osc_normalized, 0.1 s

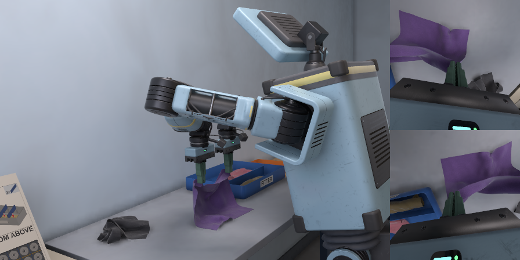R 401 -37 157, 0 0 -100, -1 100 0, 2. L 402 138 158, 0 0 -100, 1 100 0, 2. Base. Camera -464 1267 534, 61 -78 -14, -79 -61 -5

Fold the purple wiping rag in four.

[0.079, 0.002, -0.057, 0.000, 0.000, 0.000, 1.00, 0.079, 0.001, -0.058, 0.000, 0.000, 0.000, 1.00, 0.000, 0.000, 0.000]
